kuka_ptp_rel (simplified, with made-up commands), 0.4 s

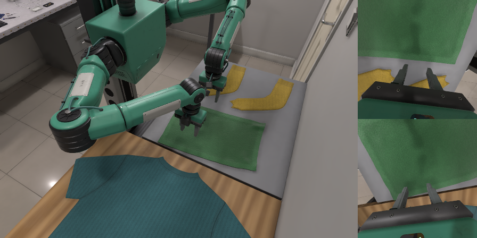R joints 107 57 -106 120 -83 84 -27, 489 -263 836, -1 0 -100, 100 -3 -1, 50. L joints 110 12 -107 103 106 -73 -4, 490 -43 836, 1 1 -100, -100 0 -1, 51. Torso joints 460. Base. Camera 710 -770 1531, -31 58 -75, 89 47 0

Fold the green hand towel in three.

R: PTP_REL {A1 -0.11, A2 0.20, A3 0.05, A4 0.48, A5 -0.24, A6 -0.19, A7 -0.35}
L: PTP_REL {A1 -0.04, A2 0.01, A3 0.01, A4 0.32, A5 -0.14, A6 0.07, A7 0.34}
